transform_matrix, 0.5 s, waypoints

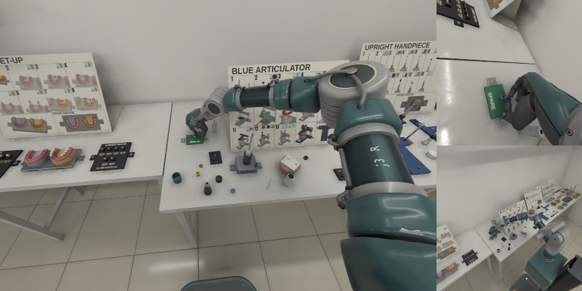R 642 27 16, 1 0 -100, 70 71 0, 3, tips 18 33 106, 18 59 108, 6 43 68, -10 41 61, -22 40 55. Base. Head -6 49. Camera 132 -10 520, 65 -6 -75, -10 -100 0
matrix: -0.714 0.700 0.006 0.642 0.700 0.714 -0.003 0.027 -0.006 0.002 -1.000 0.016; gripper: 0.003; thumb: 0.018 0.033 0.106; index: 0.018 0.059 0.108; middle: 0.006 0.043 0.068; ring: -0.010 0.041 0.061; little: -0.022 0.040 0.055
base: 0.000 0.000 0.000
head: -0.098 0.851

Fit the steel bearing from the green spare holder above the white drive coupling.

matrix: -0.794 0.608 0.003 0.571 0.608 0.794 -0.005 -0.044 -0.005 -0.002 -1.000 0.123; gripper: 0.001; thumb: 0.018 0.034 0.105; index: 0.018 0.056 0.107; ring: -0.010 0.040 0.061; little: -0.021 0.040 0.056
